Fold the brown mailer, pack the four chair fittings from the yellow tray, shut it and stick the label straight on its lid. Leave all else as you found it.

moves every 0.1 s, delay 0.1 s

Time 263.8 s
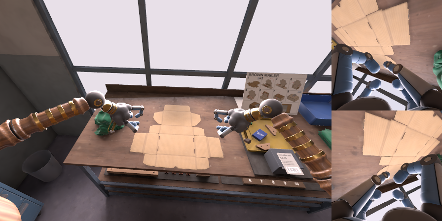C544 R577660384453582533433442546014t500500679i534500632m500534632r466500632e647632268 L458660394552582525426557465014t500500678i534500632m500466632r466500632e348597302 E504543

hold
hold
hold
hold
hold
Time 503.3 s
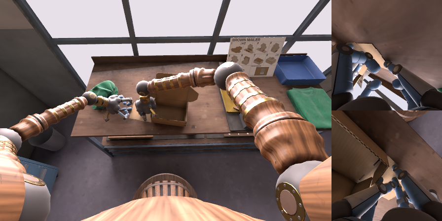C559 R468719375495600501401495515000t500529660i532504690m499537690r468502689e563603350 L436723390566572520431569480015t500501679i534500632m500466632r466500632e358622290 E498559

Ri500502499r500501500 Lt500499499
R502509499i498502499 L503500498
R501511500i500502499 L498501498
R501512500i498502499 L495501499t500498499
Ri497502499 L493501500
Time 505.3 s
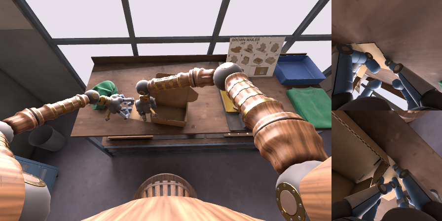C559 R468719375495600499401495515000t500529660i532505690m499537690r471504689e563604350 L437721389555580522422559481021t500507682i534500632m500466632r466500632e354607298 E498559

Rr491504500 L508490497500500509500t500491495e502470524
Rr490504500 L508491497500501508500t500491495e504477520
Rr487504500 L509491497501501508500e505483517
Ri497501499r487504500 L510490497501501508500t500491495e505488513
Ri499501500r484504501 L509493497500500506500
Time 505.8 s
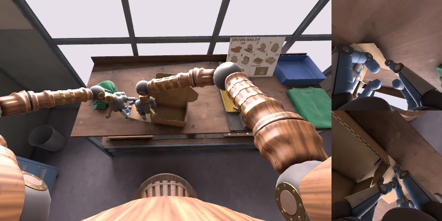C559 R468719375495600501401495516000t500529660i527508688m498537690r468503688e563604350 L439716389540588525412545483019t500505681i534500632m500466632r466500632e354594308 E498559

Ri500501500m501497500r482504502 L507497498t500491495
Ri502501501m502497500r493502502 Lt500491495
Ri503500501m503496500 Lt500490495
Ri505500501m503494499r497501503 Lt500490494
Ri504500501 Lt500489494
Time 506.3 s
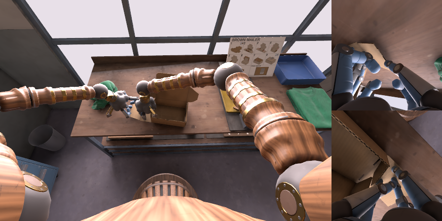C559 R468719375494600501401494516000t500528661i527507688m498536691r464506688e563604350 L439715389536590525410541483016t500502680i534500632m500466632r466500632e355592309 E498559

Rt500502498i505500501m502495499r496500502 L507499498500500500500
Rt500501498i505500502m501495498r496500502 L510497497500501503500
Ri506500502m501497499 L513494497501501504500
Rt500500499i507500502m501496498r496500502 L514493497501500504500
Ri506500501m500499499r494500502 L514494497500500504500
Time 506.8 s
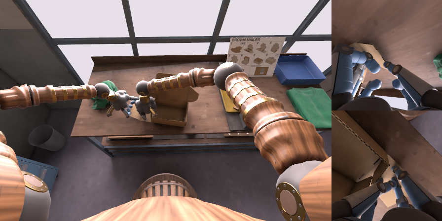C559 R468719376495600502401494515000t500527660i528506689m499535690r467505689e563603350 L440713389531592526408536483014t500500679i534500632m500466632r466500632e356591311 E498559

Ri507500501r496500501 L514494498500500502500t500492495
Ri508499501 L513495498500500501500e506498508
Ri509499502m500496499r494499501 L511498498m500499501
Rt500501499i510499502 Lt500494496m500497501
Rt500502499
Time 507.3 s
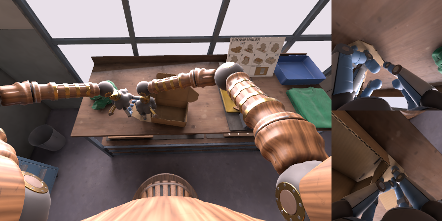C559 R468719376493600503402493516000t500527660i528506689m499535689r468504689e564603350 L442710388526593527407531483009t500497677i534500632m500468631r466500632e357589313 E498559

Rt500501499i511499501 Lt500496498m500496501
Ri511499501r495499501 L508501498500501498500t500497498
Ri512499501 L504504499499501496500t500498499m501495502
Ri513499501r496499502 L498506499499501493500
Rt500501499i514499501 L494509500499500491500t500498498
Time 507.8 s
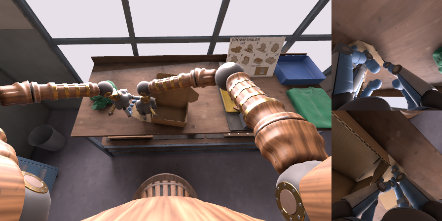C559 R468719376493600503402493516000t500527660i528505689m499534689r468504689e563604350 L441711389529592525408534483014t500498678i534500632m500465632r466500632e356589312 E498559

Rr495499502 L490511500499500490500t500498499m499500500
Ri515499500m500497499r493499501 L489510501499500490500m499502499
R503507497i514499500r498499500 L486508502499500491500t500500501
R502489495i519499502r493498501e499493503 L483505503499500493500t500503502m500502499
R500469494i520498503e504483506 L484502502499500495500
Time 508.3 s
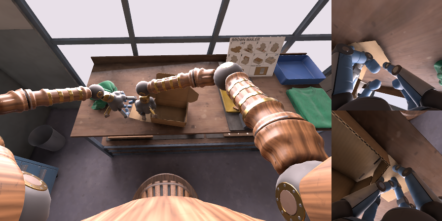C559 R468719375495600502401494515000t500527660i536506688m499533689r471504689e563602350 L435716389545586523415549482013t500497678i534500632m500465632r466500632e352596303 E498559

R501454495i497500501m501498500r500500499e509474508 L491500499t500502501
R505452495500500502500i487500500e515475507 Lt500501500
R512455495500500503500i485501500r502501499e522478505
R521461496499500503500m500496499r493501501e530481502
R533475499499500504500i495500500e541489497
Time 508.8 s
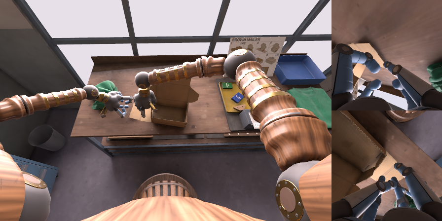C559 R471696372492600502402491515000t500527660i536505690m499534689r479503687e576588353 L432716389548585522416552482014t500500678i534500632m500466632r466500632e351598300 E498559

R543489500500500505500m500499500e551496491
R548497500500500505500m500496499e553500487
R548499501500500505500e552500484
R548499501500500505500m500499500e549500482
R547501501500500505500e547501479
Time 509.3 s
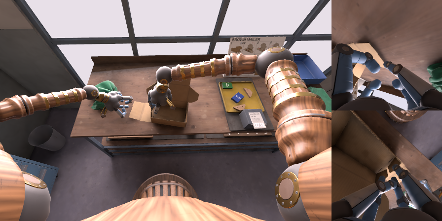C559 R491691373483599503403483515000t500527660i533505690m499533689r476504688e599587348 L432716389547585522416552482014t500500678i534500632m500466632r466500632e351598300 E498559

R544508502501500504500e541505478
R539516503501500503500e532509480
R528530503500500502500e516517486
R516540503e502523492
R510544504e494526495
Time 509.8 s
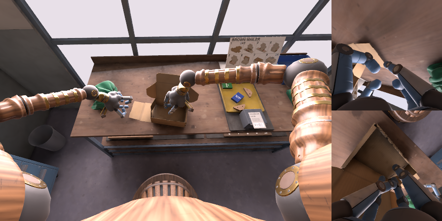C559 R513701375476597504404476515000t500527660i532505690m499535690r476504688e619593336 L431716389547585523416551482014t500500678i534500632m500466632r466500632e350598300 E498559

R507541504t500502499e492524496
R505529501
R502516499
R501512498t500501499
R501511499
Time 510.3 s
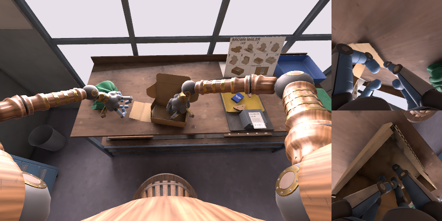C559 R515718376476597504404476515000t500528660i532505690m499535690r476504688e616602334 L431716389547585522416551482014t500500678i534500632m500466632r466500632e351598300 E498559

R501512499
R501514499i502500500
R500514500t500504497
Ri503498500r491500501 L501500501
Rt500501499r490499502
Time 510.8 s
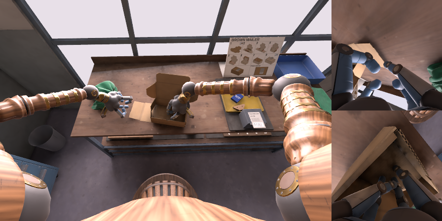C559 R516720377475597502404475515000t500529660i531507689m499536690r477504688e616603335 L431716390547585523416551482014t500500678i534500632m500466632r466500632e351599301 E498559

Rt500501499i502497501m501498500r489499502
Rt500500499i499497500r487499502
Ri500496500m500498500r486499502
Rt500501499i502496501m500498500r485499501 L500500500
Rt500501500i501496501r484499501
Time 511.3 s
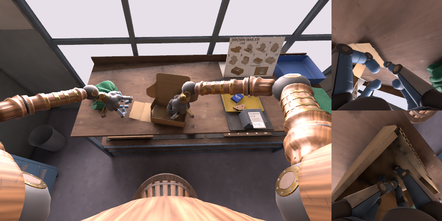C559 R516720377475597502404475515000t500528660i532507689m499537690r477504688e616603335 L431716390547585523416551482014t500500678i534500632m500466632r466500632e351599301 E498559

Rt500504497m500497499r483499501 L500500500
Rt500502498m500495499r488499500
Rt500500499i503496501m500496499r487499502
Rt500500499m500498500r489499503
Rt500501499i504496501m500497499 L501503501500501498500
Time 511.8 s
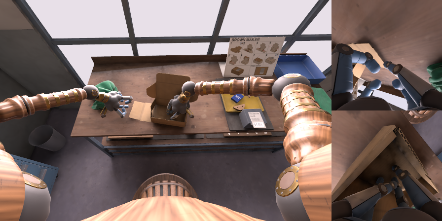C559 R516720377475597501404475515000t500528660i530506689m499537690r468503686e616603335 L431716390547585523416551482014t500500678i534500632m500466632r466500632e351599301 E498559

Rt500501500 L502509502500502495500
Ri505496501 L503512502499501494500
Rt500501499r491499504 L503510501499500495500e507520495
Ri505495501 L505506499500500497500e505511499
L507502499e503504501
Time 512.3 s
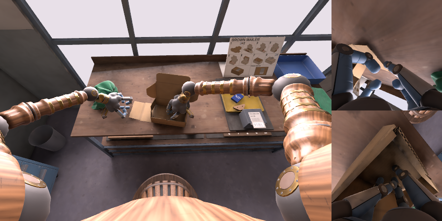C559 R516720377475597502404475515000t500529660i531506690m499536690r470503687e616603335 L433721391555581521420558483014t500500678i534500632m500466632r466500632e354609297 E498559

Rt500502499i504495501m501500500 L509501498e503501504
Rr491500503 L509500498e503500505
Rm500496500 L509500499e503500505
L509500499e503500505
Ri504495500m500494499r489500503 L508500498e502500504
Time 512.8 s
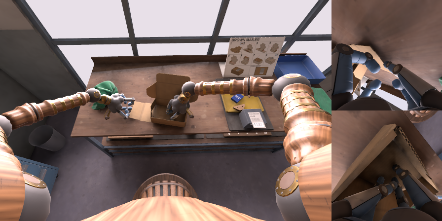C559 R516720377475597503404475515000t500529660i532506690m499537691r472503688e616603335 L437722390555581521421558483016t500501679i534500632m500466632r466500632e354609299 E498559

Rr488500503
Rm500495499r487500504
Rt500501499i504496501r485501504 Lt500497498
Ri505496502m500497499r483501504 Lt500496498
Ri506496502 L506501498
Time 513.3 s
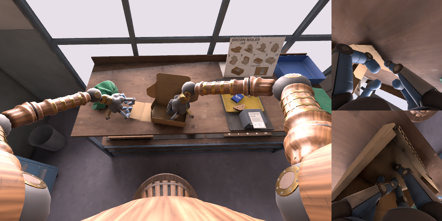C559 R516720377476597504404476515000t500528660i533505689m499537691r474503689e616603335 L437721390555581521420558483017t500503680i534500632m500466632r466500632e355608299 E498559

Ri504496501r476501504 L507502498t500495498
Ri503496501m500499500r475501504 L508500497
Rr474501504 L510496497t500494497
Ri501496501 L509493498t500495497
Ri503495501r475501504 L510493498t500495497
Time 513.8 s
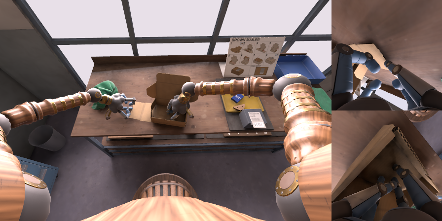C559 R516719377476597504404476515000t500528660i532505689m499538691r473503689e617603335 L438720390554581522420558483018t500504681i534500632m500466632r466500632e354607300 E498559

Rr474501504 L511493497t500493496
Rr473501504 L512492497499501500500t500491495
Rr478501503 L514491497500501505500t500490494
Rm500497499 L516491496501501511500t500489494
Ri504496501r476502504 L518491495501501514500t500490494e510467531
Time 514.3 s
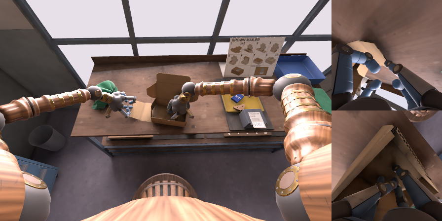C559 R516720377476597504404476515000t500528660i531505689m499538691r471503689e617603335 L440715390549584523416552484017t500502680i534500632m500466632r466500632e354595308 E498559

L520491495501500514500t500491495e512481524
Rt500501499i504496501m500499500 L517495496501500510500e511491517
Rr474501504 L513500497
Rr473501504
Rt500501499i505495501r472501504 Lt500495497
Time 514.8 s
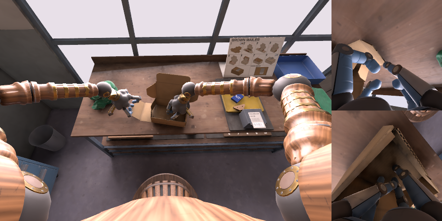C559 R516720377476597504404476515000t500529660i531505689m499538690r472503689e616603335 L442711389532591525408536485012t500497677i534500632m500466632r466500632e357588314 E498559

Rm500497500 Lt500496498
Rr471502504 L511503498500501502500t500497498
Rm500496499 L515500497501501508500t500498498
Rm500494499 L518499497501501511500t500498498
Ri506496501 L518499497501500511500
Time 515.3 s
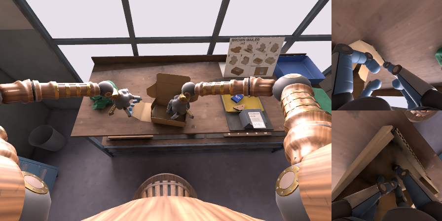C559 R516720377476597504404476515000t500528660i531505689m499537691r472503689e617603335 L444710389524593527405529486014t500499678i534500632m500466632r466500632e360587318 E498559

Rr470501503 L520498496501500512500
Rm500496499r470501503 L523496495501500514500
Rt500501499i504495501m500497499 L524496495501501512500e528499526
Ri506495502r470500503 L523498496501501507500t500495497e523499520
Rm500496499r474497502 L522499496500500501500t500496498
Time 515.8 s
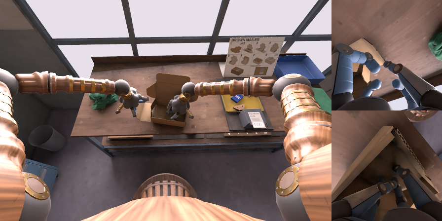C559 R515720377476597504404475515000t500528660i532506689m499537691r465507691e616603335 L451705388502595530401506486012t500497677i534500632m500466632r466500632e370585329 E498559

Ri505495502m500497499r474496502 L520498497498500495500t500500501
Rt500500499r473495502 L515499497497501491500t500502502
Rr472494501 L508500498496502489500t500502502
Rm500499500 L504501499496503488500t500502501
Rt500503497i507495502m500499500r473493501 L503501499496503487500t500501500
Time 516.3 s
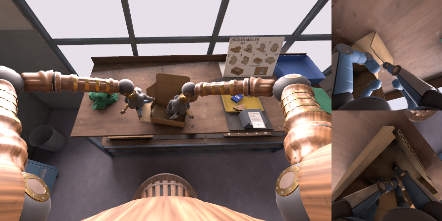C559 R515720377475597504404475515000t500528660i531505690m499536690r463507691e616603335 L459704386514596526402518488011t500497677i534500632m500466632r466500632e368587326 E498559

Rt500502499i508495502 L504501499496504488500
Rr480492500 L503501500496504488500t500502501
Rt500503498i509496502r480492500 L505503499496502486500t500503501e491505490
Rt500500499i510496502r482491499 L508506498497501483500t500503501
Rt500501499r484491499 L510509498497501482500t500502501
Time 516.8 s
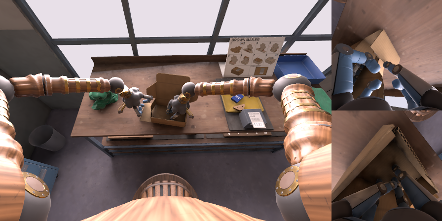C559 R515719377475597504404475515000t500529659i531505690m499537690r459507692e616603335 L462705385538591518409540491014t500500678i534500632m500466632r466500632e362590319 E498559

Ri508496501r484490499 L509510499497500482500t500500501
Rt500501499i510496501r496490498 L508508499498500485500
Ri510497501r495490500 L506505499499500489500
Rt500501499i508497501r497490501 L499502500499500492500t500502501
Ri507498501r499490502 L489499502499500494500t500499499e495517482
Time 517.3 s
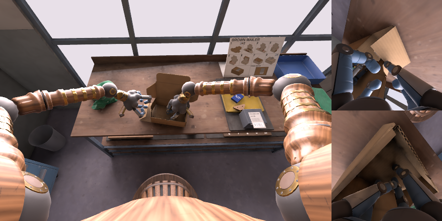C559 R515719377475597503404475514000t500528660i532504689m499537690r454505688e616603335 L467708384561578514423563489015t500500679i534500632m500466632r466500632e359606308 E498559

Ri508498501r500489502 L482497503499500494500e494514481
Ri508498502r500489502 L480496503499500494500t500502500
Ri510498502r500489501 L480499503499500496500t500501500
Rr501489501 L481502503t500502501
Ri507499502r502488500 L482504503
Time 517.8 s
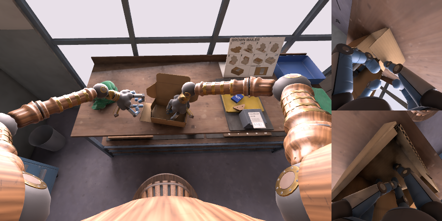C559 R515720378475597504404475514000t500528660i535504689m499537690r458505690e616603335 L457707386568572512429570487015t500501679i534500632m500466632r466500632e356613298 E498559

Ri507499502r503488500 L483503503
Ri506499502r505488499 L483505503t500499500e499503497
Ri503499501r506488499 L484509503e501505498
Ri501499500r507487499 L485512503e503508497
Rr508487499 L486512502e504508497
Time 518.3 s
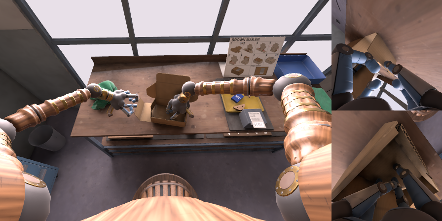C559 R515719378475597504404475514000t500528660i535504690m499537690r459505691e616603335 L447710388569572512429570488015t500500679i534500632m500466632r466500632e356616295 E498559

Ri500499500 L486507502500503502500e503501504
Ri499500500r509487498 L489500503500507505500
Rr508486498 L493496504500510507500
Ri499501500r509486498 L493495504500511508500
Ri498501500r510486498 L493496503499512507500
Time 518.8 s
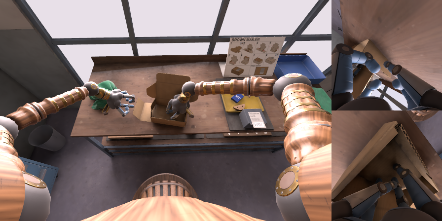C559 R515719378475597504404475514000t500528660i535504690m499537690r460504691e616603335 L440712389564576505424564496015t500500679i534500632m500466632r466500632e357611301 E498559

Ri497501500r510486498 L493495503499511507500
Rr513486497 L495496502500508506500
Ri500501500r514486497 L498498501500504503500
Ri497501499
Rr516486496
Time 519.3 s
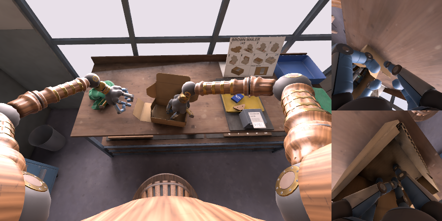C559 R515719378475597505404475514000t500528660i534505691m499537690r462504691e616603335 L437711390557582495418557507015t500500679i534500632m500466632r466500632e359607307 E498559

Ri496501499
Ri501500500r515485495
hold
L501501499
Ri504499500r516486495
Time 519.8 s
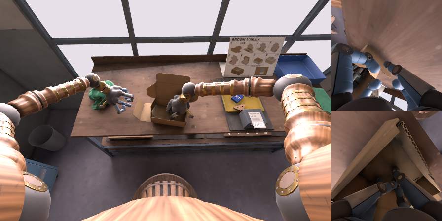C559 R515719378475597507404474514000t500528660i528506689m499537690r464504691e617603334 L437711390557582496418557507015t500500679i534500632m500466632r466500632e359607307 E498559

Ri505499500r518486495
Ri505498500r518486494
Ri506498499r519486494
Ri508498500r520486494
R501516496i510498500r516488494
R501516496i508497499r512491495
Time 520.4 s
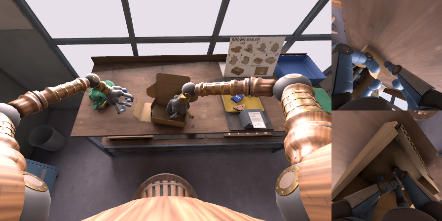C559 R515719378475597506404475514000t500528660i531507688m499537690r474500688e616603334 L437711390557582496418557507015t500500679i534500632m500466632r466500632e359607307 E498559

Ri507496500r510491496
Ri509496501r510492496
Ri505496501r508493497
Ri505495502r507494498
Ri504495503r506494498 L504501499500501501500e504497507
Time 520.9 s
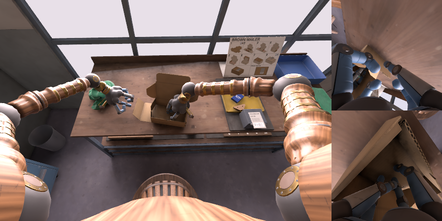C559 R516720379476597507404475514000t500528660i535507686m499537690r477500687e616603334 L437711389557582496418557507015t500500679i534500632m500466632r466500632e359607307 E498559

Ri503494503r504495499 L512508499501505505500
Rr503495499 L520511498501508510500
R501516494i504493503r502496500 L522500497501506512500
Ri504493502r501497500 L520487497502502512500
Ri503492502r499497501 L519485497503500512500e509465525
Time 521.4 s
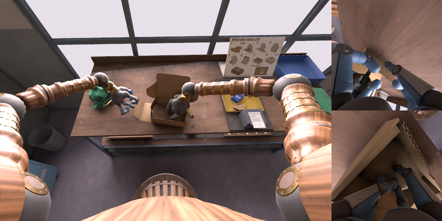C559 R515720378475597506404475515000t500528660i532507688m499537690r475500688e616603334 L445713388545589493412545515015t500500679i534500632m500466632r466500632e364599317 E498559

Rr496497501 L519492497502500512500
Ri503491502r496498502 L514504498
Ri503491502 L508515498500500502500
Ri504490502r495499501 L505519499
Ri508490502r497499501 L505519499
